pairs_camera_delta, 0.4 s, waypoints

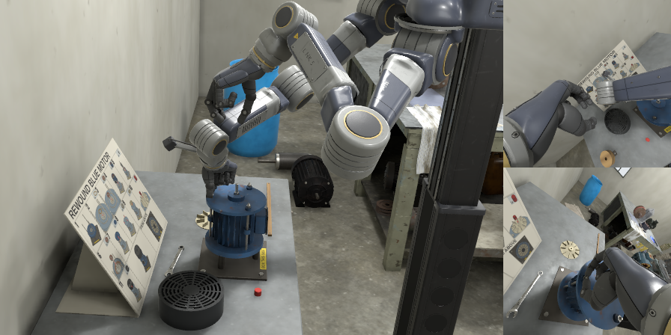R -99 71 1489, -6 90 44, 19 -42 89, 0, tips 17 35 106, 19 56 109, 6 45 63, -10 42 56, -22 42 51. L -42 -106 1215, -8 90 42, 98 15 -14, 26, tips 15 -27 124, 24 -67 125, 7 -67 125, -10 -40 66, -21 -39 59. Base. Camera 898, 5 -90 -43

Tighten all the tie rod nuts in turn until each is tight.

R: position x=-1 y=+1 z=+0 rotation rx=-0.2 ry=+0.0 rz=-0.2 grip=+11 thumb thumb_x=+0 thumb_y=-6 thumb_z=+0 index index_x=-1 index_y=+10 index_z=-1 middle middle_x=+0 middle_y=-2 middle_z=+6 ring ring_x=+0 ring_y=-1 ring_z=+4 little little_x=+0 little_y=-1 little_z=+3 | L: position x=-1 y=+0 z=+0 rotation rx=+0.0 ry=+0.1 rz=+0.0 grip=+1 index index_x=+0 index_y=+0 index_z=-1 middle middle_x=+0 middle_y=+0 middle_z=+0 ring ring_x=+0 ring_y=+0 ring_z=+0 little little_x=+0 little_y=+0 little_z=+0 | base forward=+0 left=+0 turn_left=+0.0
